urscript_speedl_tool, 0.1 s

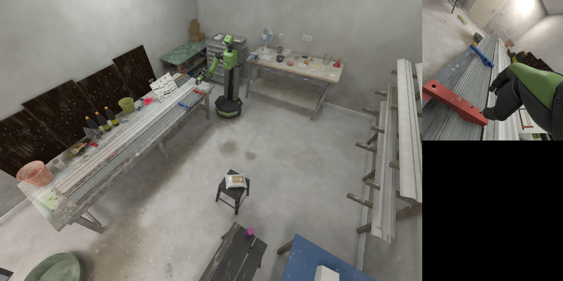R -248 1515 2422, -31 95 -4, -59 -22 -78, 39, tips 15 20 124, 21 73 126, 4 73 126, -13 74 121. Base. Camera 2388, -3 76 64, 100 4 0

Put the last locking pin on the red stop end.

speedl(in_tool([0.000, 0.000, 0.000, 0.00, 0.00, 0.00]), a=5)
rq_move(152)
set_thumb([0.000, 0.000, 0.000])
set_index([0.000, 0.000, 0.000])
set_middle([0.000, 0.000, 0.000])
set_ring([0.000, 0.000, 0.000])
set_base([-0.198, 0.004, -0.44])
